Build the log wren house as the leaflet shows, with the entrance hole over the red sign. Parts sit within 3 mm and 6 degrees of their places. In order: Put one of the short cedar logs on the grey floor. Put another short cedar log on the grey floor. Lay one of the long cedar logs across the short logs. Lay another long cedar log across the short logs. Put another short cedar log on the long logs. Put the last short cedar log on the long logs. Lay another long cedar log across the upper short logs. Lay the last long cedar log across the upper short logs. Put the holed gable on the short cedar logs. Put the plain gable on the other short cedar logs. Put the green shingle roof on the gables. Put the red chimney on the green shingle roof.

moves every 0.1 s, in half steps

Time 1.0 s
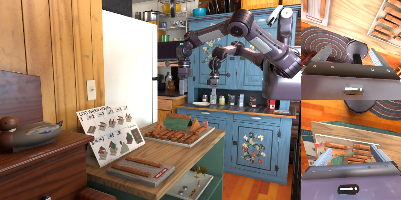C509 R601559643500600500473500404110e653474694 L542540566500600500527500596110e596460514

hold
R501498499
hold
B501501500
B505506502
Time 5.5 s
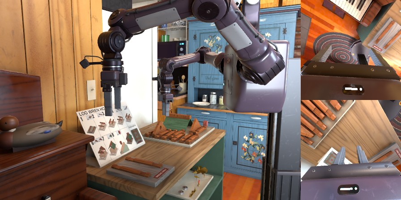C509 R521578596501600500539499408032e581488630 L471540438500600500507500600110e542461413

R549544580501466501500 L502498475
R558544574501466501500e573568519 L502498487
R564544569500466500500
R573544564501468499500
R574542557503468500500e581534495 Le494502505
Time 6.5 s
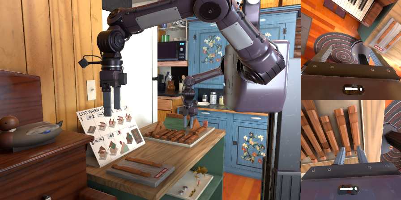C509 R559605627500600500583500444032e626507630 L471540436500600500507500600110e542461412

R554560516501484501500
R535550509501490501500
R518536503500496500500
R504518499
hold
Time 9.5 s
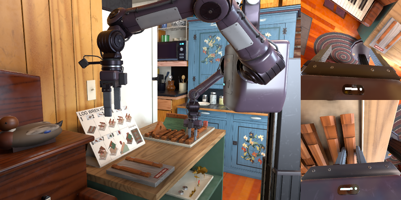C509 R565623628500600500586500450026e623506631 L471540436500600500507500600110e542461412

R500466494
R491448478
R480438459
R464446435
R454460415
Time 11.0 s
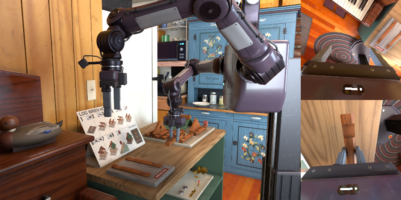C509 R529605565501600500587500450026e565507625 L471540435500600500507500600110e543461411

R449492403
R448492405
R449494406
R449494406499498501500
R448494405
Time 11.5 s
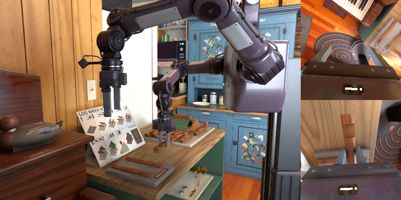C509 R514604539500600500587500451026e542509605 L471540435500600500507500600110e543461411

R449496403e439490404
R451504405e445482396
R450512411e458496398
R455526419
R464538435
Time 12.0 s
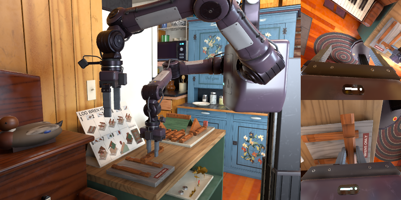C509 R501608514501600500587499451026e529509578 L471540435500600500507500600110e543461411

R477540459
R491536484
R499522499
hold
hold
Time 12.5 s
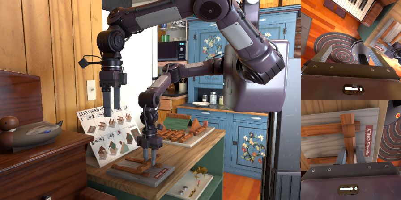C509 R498615510500600500587500451026e527514570 L471540435500600500507500600110e543461411

hold
hold
hold
R504500504
R504500507
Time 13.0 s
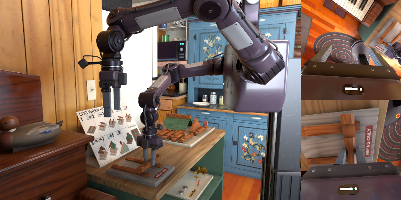C509 R498615510500600500587500451026e527514570 L471540435500600500507500600110e543461411

hold
hold
hold
R500504500510500505500
R497508500518500508500
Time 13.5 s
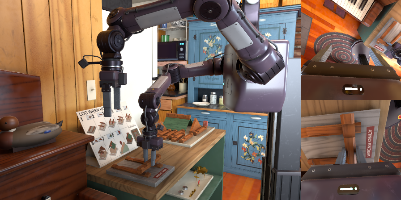C509 R498616510498600505587504451026e527514569 L471540435500600500507500600110e543461411

R497508500518500508500
R501506501514500507500
R508502503508500503500
R512500505
R510504505497500500500
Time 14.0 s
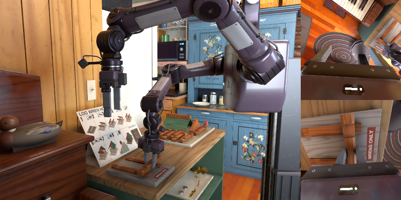C509 R498617510494599513587512452026e527514562 L471540435500600500507500600110e543461411

R504508504495498497500
R500508503495498497500
R497506500496500498500
R497502500497500500500
R500500500496500501500
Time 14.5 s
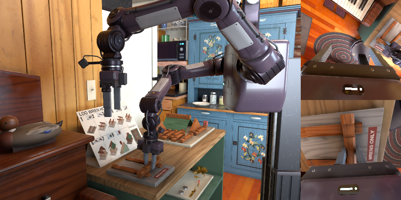C509 R498619510496600509587508452026e527516564 L471540435500600500507500600110e543461411

R505500503
R510500502
R508500503496500498500
R505502503493500495500
R501504501489500494500
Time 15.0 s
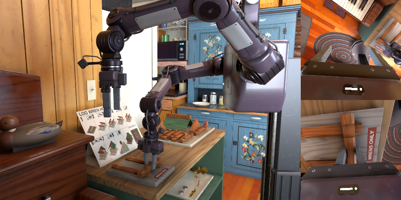C509 R498620510497600504587505451026e527516567 L471540435500600500507500600110e543461411

R500504500489500494500
hold
hold
R501498501
hold
R501498501500500500514
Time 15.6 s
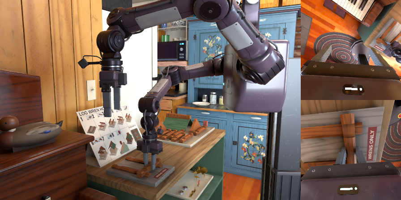C509 R498620510499600500587501451026e528517569 L471540435500600500507500600110e543461411

hold
hold
hold
R503496503
R504482502
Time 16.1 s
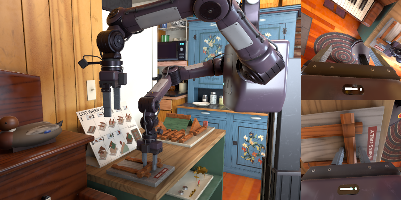C509 R498620510500600500587501451040e528517569 L471540435500600500507500600110e543461411

R505464506e496476504
R511446522
R521436542
R534444569
R543462590
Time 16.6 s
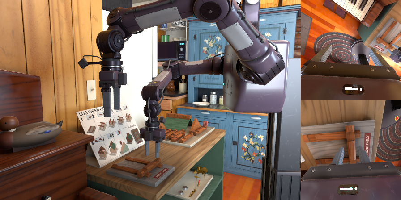C509 R502607519499600500587501451040e529508581 L471540435500600500507500600110e543461411

R546476601
R549486601e545482591 Le491502508
R549494601e550484584
R549498601e559488584
R549498601
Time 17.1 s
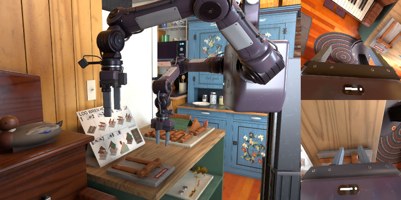C509 R515603546499600500587501451040e543504607 L471540435500600500507500600110e543461411

R549498601
R549498601501502499500
R549498601
R548498599
R549498601
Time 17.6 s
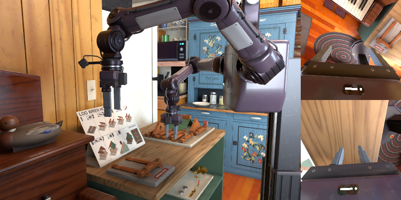C509 R528603574499600500587501450040e569503627 L471540435500600500507500600110e543461411

R549498598
R551498599
R548498599
R548498599500502500500
R548500599
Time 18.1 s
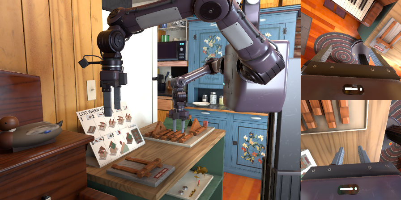C509 R541603602500600500587500450040e601506634 L471540435500600500507500600110e543461411

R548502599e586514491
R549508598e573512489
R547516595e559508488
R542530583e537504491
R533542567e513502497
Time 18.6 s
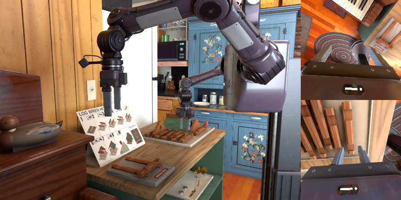C509 R553607628500600500586500450040e621508632 L471540436500600500507500600110e542461412

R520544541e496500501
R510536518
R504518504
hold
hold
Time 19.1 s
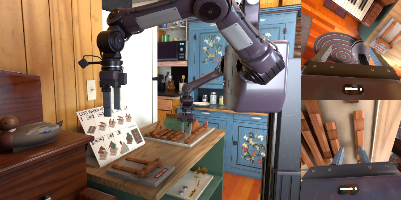C509 R556615634500600500587500450040e620508632 L471540436500600500507500600110e542461412

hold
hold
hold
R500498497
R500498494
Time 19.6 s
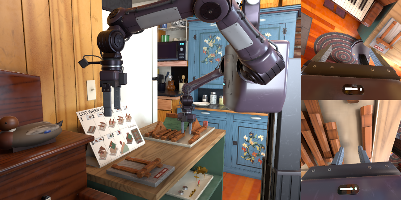C509 R556615634500600500586500450040e620508632 L471540436500600500507500600110e542461412

hold
R502498496
hold
hold
R514492495500498500500
R533486492500496500500
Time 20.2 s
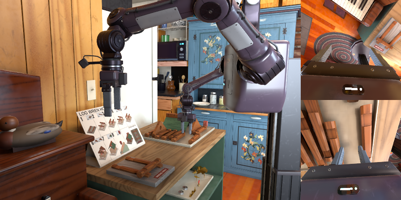C509 R557614633500600500587500450040e621508631 L471540436500600500507500600110e542461412

R550482488500494500500
R560482487500492500500
R549496489500492500500e541502483
R530512492500494500500
R513512497
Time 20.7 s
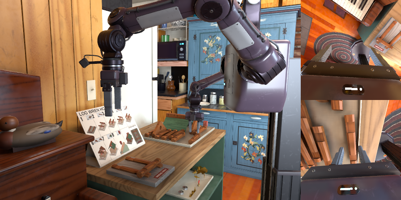C509 R569613631500600500590500456040e634508627 L472540435500600500507500600110e542461412

hold
hold
hold
hold
hold
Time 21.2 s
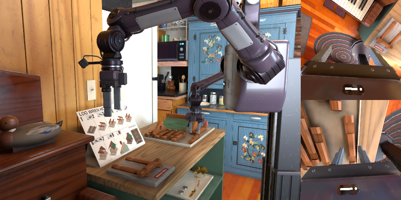C509 R569614631500600500590500456040e634508627 L471540436500600500507500600110e542461412

R503498497
hold
hold
hold
hold
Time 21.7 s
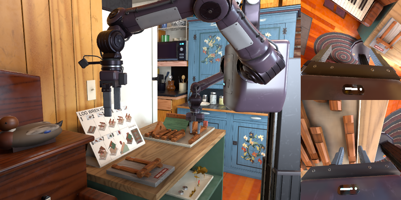C509 R569614631500600500590500456040e634508627 L471540436500600500507500600110e542461412

R503508497
R503520497
R501530499
R501532499
R501526499e475492511
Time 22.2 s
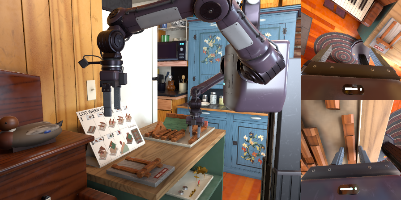C509 R569621631500600500590500456040e630508628 L471540436500600500507500600110e542461412

R501518499e480490510
Re487494506
hold
hold
R503498497500500500460
hold
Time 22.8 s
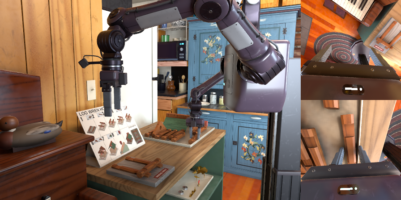C509 R569622631500600500590500456040e628506629 L471540435500600500507500600110e542461412

hold
hold
hold
hold
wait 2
R500482497
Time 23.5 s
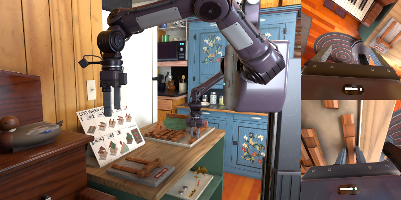C509 R569622631500600500590500456026e628506629 L471540436500600500507500600110e542461412

R498464494
R487448482
R472438466
R451446445
R436460431500502500500
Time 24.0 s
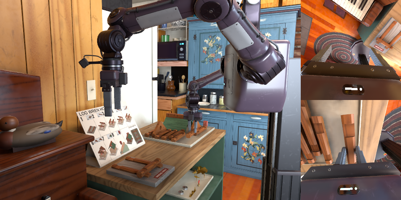C509 R563610624500600500590500456026e628506629 L471540435500600500507500600110e542461412

R427474423
R425484422
R428490422
R430492421
R430492421500502500500
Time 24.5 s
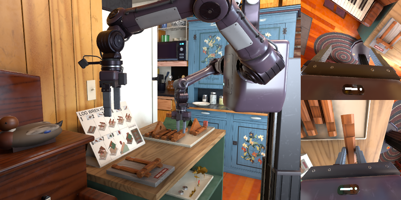C509 R542605603500600500589500455026e602506634 L471540436500600500507500600110e542461412

R427492420e375492488
R427494420e377490478
R427494420e381492469
R428494422e389496459
R428492422499502501500e397498450
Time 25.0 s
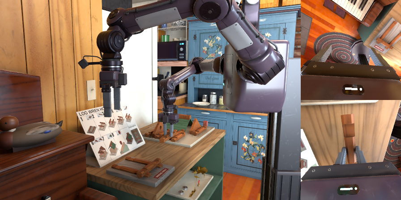C509 R521604581501600500589500454026e570504628 L471540435500600500507500600110e543461411

R427492420e401498446
R428494422
R428494422
R427494423501502501500
R427494423
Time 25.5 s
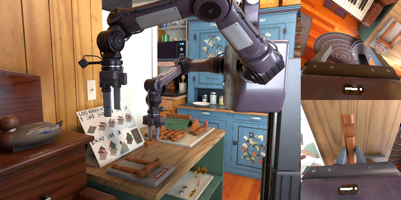C509 R501603560500600500588500453026e546505610 L471540435500600500507500600110e543461411

R428494422
R430496423
R428498422499502501500e445506402
R427504423e454506394
R431512428
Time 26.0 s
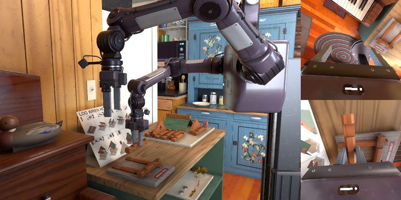C509 R480603538500600500588500452026e531506585 L471540435500600500507500600110e543461411

R442528437
R452540449
R471540470
R488534489
R500520503
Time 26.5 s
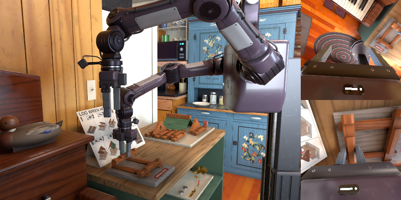C509 R468613526500600500588500452026e527514563 L471540435500600500507500600110e543461411

hold
hold
hold
hold
hold
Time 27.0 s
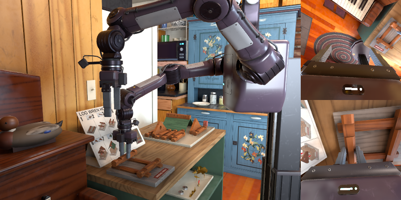C509 R468614526500600500588500452026e527514563 L471540435500600500507500600110e543461411

R504500504
R507500507
hold
hold
hold
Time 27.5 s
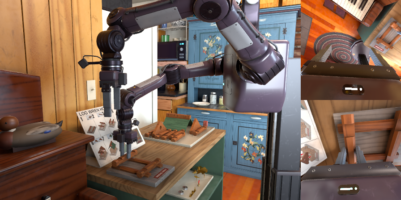C509 R469614527500600500588500452026e527514564 L471540435500600500507500600110e543461411

hold
R501502501511502504500
R500506500519502507500
R501508499518500508500
R504506502514500507500
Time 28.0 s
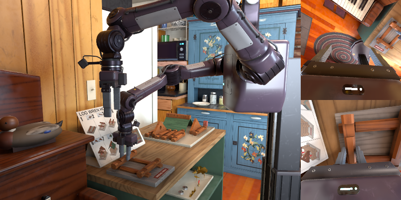C509 R468616527495599511587509452026e527515558 L471540435500600500507500600110e543461411

R510502505507500505500
R514500507501500501500
R511502506496500498500
R507506505495500497500
R503506503495500497500
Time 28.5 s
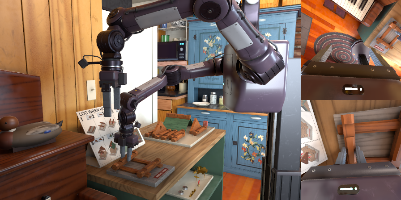C509 R469617527495599510587509452026e527516560 L471540435500600500507500600110e543461411

R499504501
R497502500497500500500
R501500501
R505500503497500503500
R511500504
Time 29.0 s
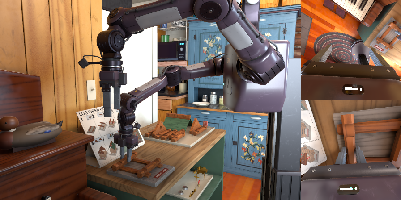C509 R469618527495600508587508452026e527517560 L471540435500600500507500600110e543461411

R510500505496500498500
R508502503490500495500
R504504502489500494500
R501502501491500492500
R501500501
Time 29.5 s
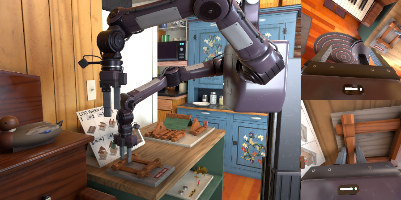C509 R469619527500600500587500451026e527518562 L471540435500600500507500600110e543461411

hold
hold
hold
R503498503499500501511
hold
hold
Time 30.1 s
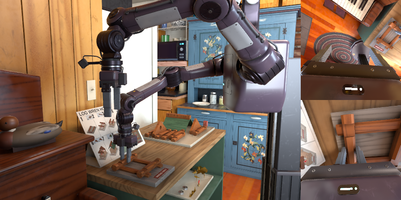C509 R468619527500600500587500451029e527518562 L471540435500600500507500600110e543461411

hold
R504496502
R504484502
R507466505
R512448519
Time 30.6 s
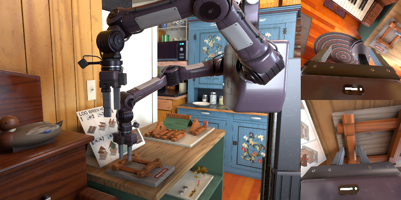C509 R468615527499600500587500451037e527516564 L471540435500600500507500600110e543461411

R518438538
R524446564e506460570
R533462586
R538476597
R539486599500502497500
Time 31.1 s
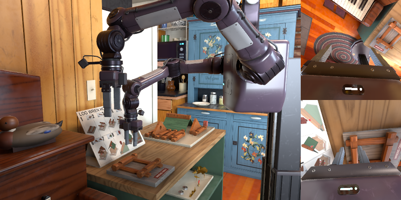C509 R475603545499600500587501451037e531506587 L471540435500600500507500600110e543461411

R538492600
R536496599
R538498597500500500500e541488565 Le491504508
R539498599
R538498597
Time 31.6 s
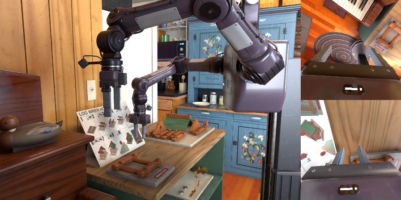C509 R485602572500600500587500451037e544503608 L471540435500600500507500600110e543461411

R539500599
R536498599
R536498599
R538500597e547496536
R538500597500502500500e545494530
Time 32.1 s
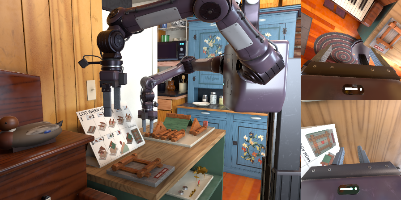C509 R495603599500600500587500451037e559502622 L471540435500600500507500600110e543461411

R535500597e541496522
R535504597
R537512596
R535520591
R532532578
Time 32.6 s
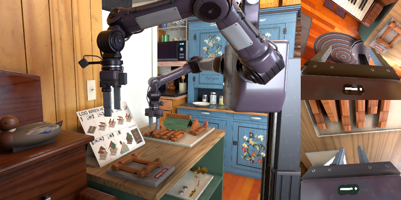C509 R504605626500600499587500450037e571503628 L471540435500600500507500600110e543461411

R525542561
R515540535
R506532513
R501516501
hold
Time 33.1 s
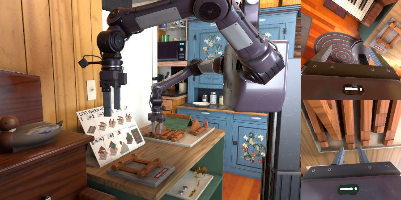C509 R507615635500600499587500450037e571507628 L471540436500600500507500600110e542461411

hold
hold
R504498499
R503500497
R500508497503502500500
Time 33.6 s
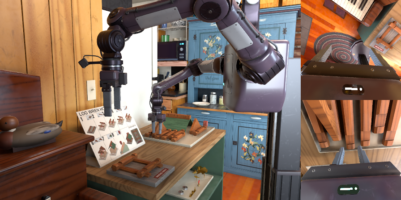C509 R508615635500600500587500450037e571507628 L471540436500600500507500600110e543461411

R500518497
R501528499
R503534497
R503526497
R503516497
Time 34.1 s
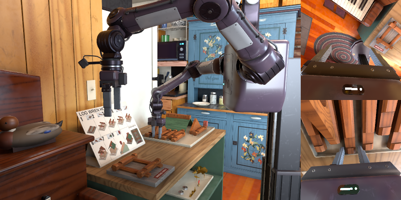C509 R507623635500600501586500449037e569510627 L471540436500600500507500600110e543461411

R501506499
hold
hold
R503498497500500500463
hold
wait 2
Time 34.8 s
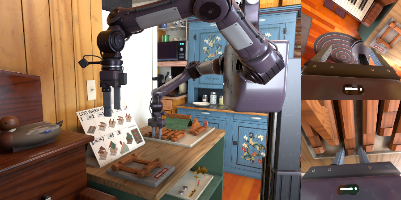C509 R507624635500600501586500449034e568510626 L471540435500600500507500600110e543461411

hold
hold
R501494499
R501480499
R502462496e500480503
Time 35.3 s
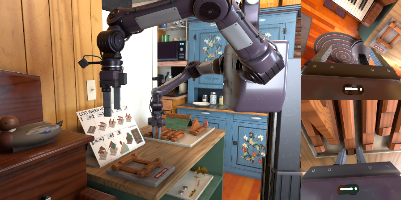C509 R507621635500600500586500449026e569510627 L471540436500600500507500600110e543461411

R502440493500498500500
R502422487500496500500
R500410473500492500500
R500408457501486499500
R498418435500480497500
